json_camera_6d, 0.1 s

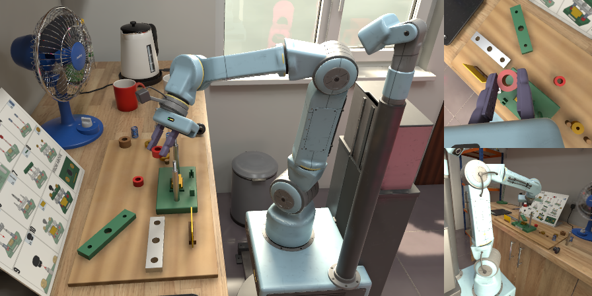R -156 -3 899, -43 89 -12, -81 -33 47, 26. Base. Camera 664, 1 -84 -54
{"arm": {"position": [-0.156, -0.003, 0.899], "rotation": [-0.386, -0.300, -0.872, -0.814, -0.335, 0.475], "gripper": 0.026}, "base": [0.000, 0.000, 0.000]}

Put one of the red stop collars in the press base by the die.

{"arm": {"position": [-0.125, -0.008, 0.887], "rotation": [-0.384, -0.300, -0.874, -0.819, -0.327, 0.472], "gripper": 0.017}, "base": [0.000, 0.000, 0.000]}
